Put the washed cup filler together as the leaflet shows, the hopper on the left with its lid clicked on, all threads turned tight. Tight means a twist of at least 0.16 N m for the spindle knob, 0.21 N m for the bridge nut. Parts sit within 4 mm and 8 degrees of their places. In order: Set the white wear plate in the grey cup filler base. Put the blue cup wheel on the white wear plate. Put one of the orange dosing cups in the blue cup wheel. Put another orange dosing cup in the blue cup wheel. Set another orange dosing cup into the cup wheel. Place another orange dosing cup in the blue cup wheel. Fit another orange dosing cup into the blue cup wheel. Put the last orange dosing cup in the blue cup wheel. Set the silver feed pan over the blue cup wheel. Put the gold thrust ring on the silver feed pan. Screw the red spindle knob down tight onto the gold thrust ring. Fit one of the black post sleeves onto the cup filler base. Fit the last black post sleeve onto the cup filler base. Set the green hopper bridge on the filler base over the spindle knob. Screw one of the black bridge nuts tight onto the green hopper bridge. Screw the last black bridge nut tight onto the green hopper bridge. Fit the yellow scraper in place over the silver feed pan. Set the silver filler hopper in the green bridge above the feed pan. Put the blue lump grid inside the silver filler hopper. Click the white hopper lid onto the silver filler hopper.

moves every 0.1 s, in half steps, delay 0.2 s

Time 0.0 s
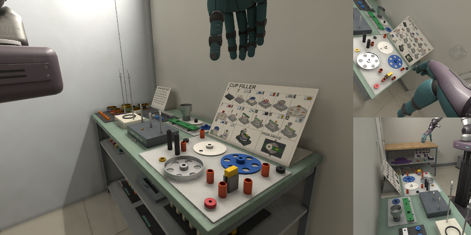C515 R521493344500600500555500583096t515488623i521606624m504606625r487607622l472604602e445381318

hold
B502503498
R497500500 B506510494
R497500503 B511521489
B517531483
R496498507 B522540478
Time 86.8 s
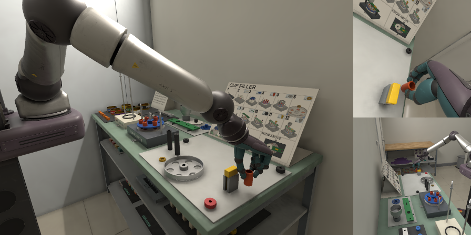C515 R547571375500600500595500532017t515531625i524562625m506563626r490540561l479540555e448474350

R446416597500494500500i499495498m500493497r500501497l500500498
R436434613500492500500t501511497l500501498
R431446623500492500500t501512496m500493497
R428456625500492500500t501514496i499495499r500501499
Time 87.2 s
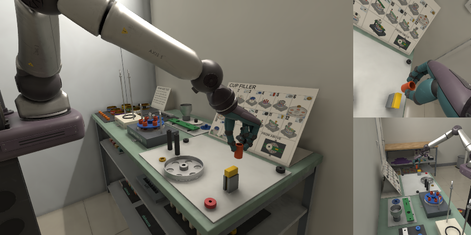C515 R541555386500600500594500535017t515531625i524562625m506563626r490541558l479540553e443460354

R427462629500492500500m500493497l500501499
R427468629501492501500i499494498m500492497r499501499
R425470631501492501500r499501499
R427474629501492501500
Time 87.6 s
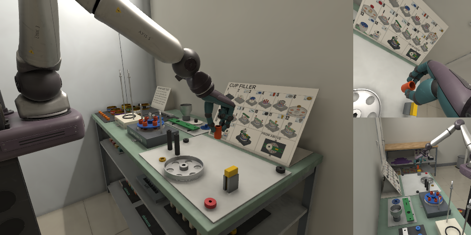C515 R530548406501600500592500539016t515531625i524563625m506563626r490542557l478541551e439446366

R425476631500492500500
R425480631500492500500
R425482631500492500500
R425484631500492500500
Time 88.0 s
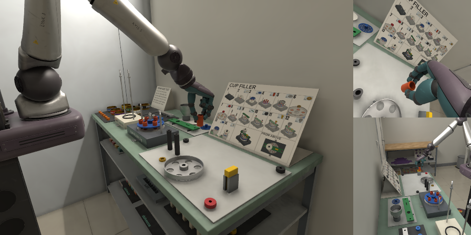C515 R518544427500600500590500543016t515531625i524562625m507562626r490542556l478542551e435435381

R427488632500492500500
R427492632500492500500
R427494632500492500500
R427498629500492500500
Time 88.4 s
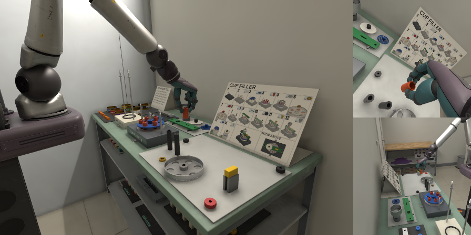C515 R506542448500600500588500547016t515531625i524562625m506562626r490542556l478542551e431428399

R427502629500492500500e464490602
R428508625500492500500e466496601
R429514622500492500500e463504604
R430522621501492501500e461510611
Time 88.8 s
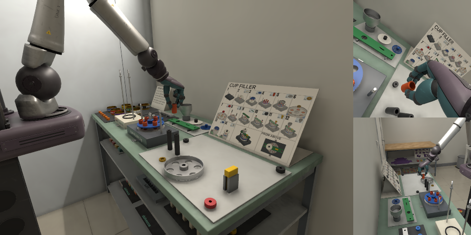C515 R495542469500600500586500551016t515531625i524562625m507562626r490542556l478542551e425425417

R431534623500492500500e457520620
R434548617500492500500e455532630
R442564602501492499500
R454574579501494499500
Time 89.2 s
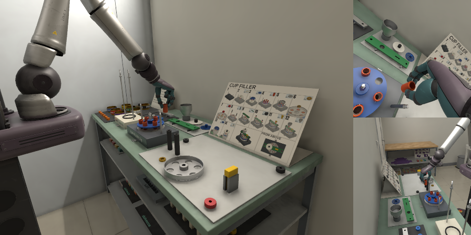C515 R484547489499600500584501554016t515531625i524562625m506562626r490542556l478542551e419426434

R470572550
R484560526
hold
R497518500
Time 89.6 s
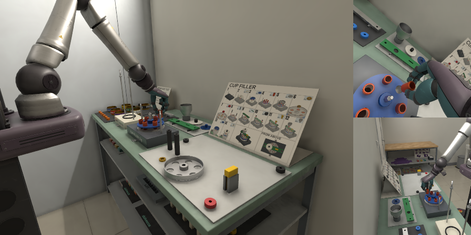C515 R477558501500600500582500557016t515531625i524562625m507562626r490542556l478542551e413434454

R499506499t500513496i499495499m499491496r500501499
hold
hold
R500498497
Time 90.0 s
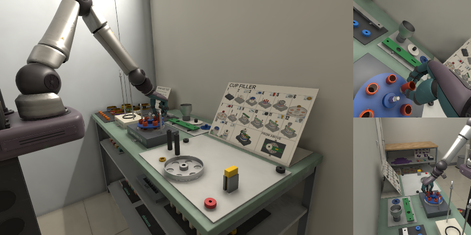C515 R477562502500600500582500557016t515531625i524562625m506562625r490543556l478542551e412437460

hold
hold
R500498494
R502500493
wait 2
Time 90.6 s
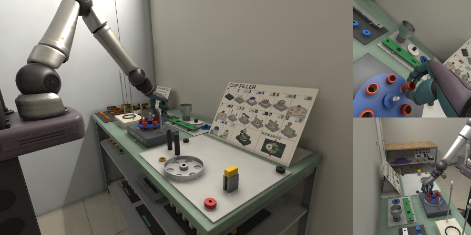C515 R477562502500600500582500557016t515531625i523562625m506562625r490543556l478542551e412437460

hold
R497498497
R497500497
R496502498501500499500
R497508497e488510519
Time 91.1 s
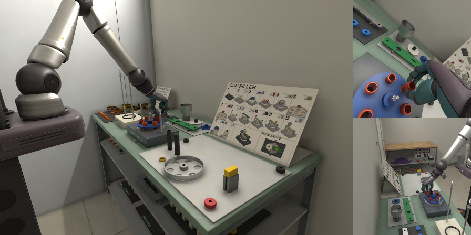C515 R477562502500600500582500557016t515531625i523562625m506562625r490543556l478542551e412437460

R497516497e491516525
R499522499e494520528
R500526497
R500526497
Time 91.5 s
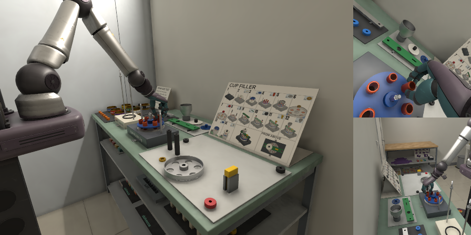C515 R476564502500600500582499557016t515531625i523562625m506562625r490543556l478542551e411438462

R500522497
R500514497
hold
hold
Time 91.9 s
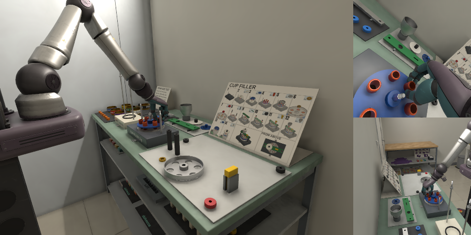C515 R476568502500600500582499557016t515531625i523562625m506562625r490543556l478542551e411442466

hold
Rt499510497i499496498m500493497
R500494497t500503499i500499499m500498499
R500478497t500499500i500501500m500501500
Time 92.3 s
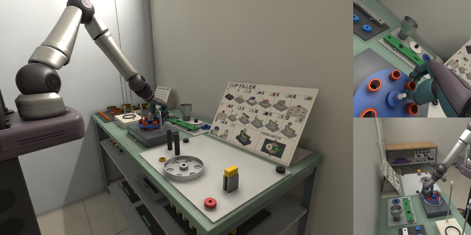C515 R476568502500600501582499557016t515531625i523562625m506562625r490543556l478542551e411443467

R500456497t501497500i500504501m500503500
R502426493t500496500i500505501m500505500
R502404484t500483499i500516500m500517500r500498504l500499504
R508388462t500485500i500515500r500499504l500499503
